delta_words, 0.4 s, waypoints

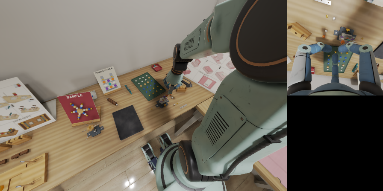R 171 482 383, 0 100 0, -98 0 -21, 19, tips 0 -18 133, 15 9 132, -15 9 133. Base. Head -28 55. Camera 605, 0 82 57, 100 0 0

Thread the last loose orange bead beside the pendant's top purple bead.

R right 28 down 11 away 34 cw 39 open 1t500500500i500500500m500500500
